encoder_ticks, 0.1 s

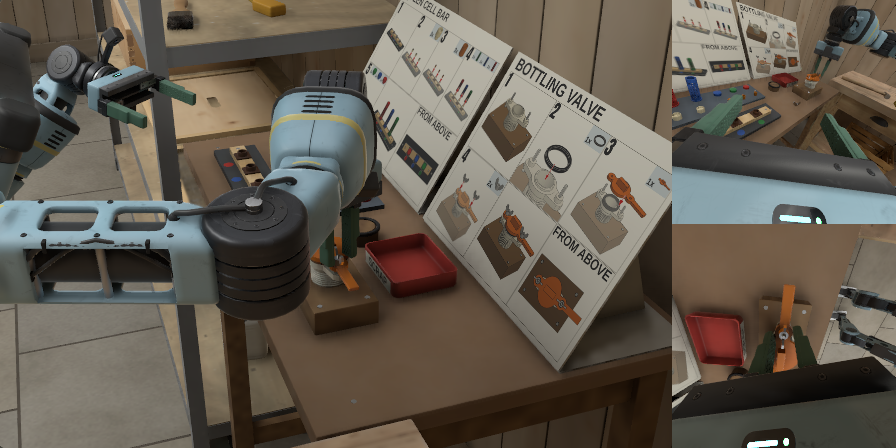R joints 116 27 -83 91 -92 97 134, 538 -117 103, 0 -1 -100, -94 -34 0, 26. L joints 18 25 43 130 103 -80 139, 390 335 156, 63 -76 -15, -77 -64 1, 110. Torso joints 400. Base. Camera 227 -1070 691, 27 83 -48, 95 -32 -2
3366,2353,1105,3079,1007,3151,3574,26,2253,2329,2539,3531,3222,1132,3631,110,400,0,0,2048

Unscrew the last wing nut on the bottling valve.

3362,2353,1102,3080,1003,3147,3572,26,2252,2329,2539,3531,3222,1132,3631,110,400,0,0,2048
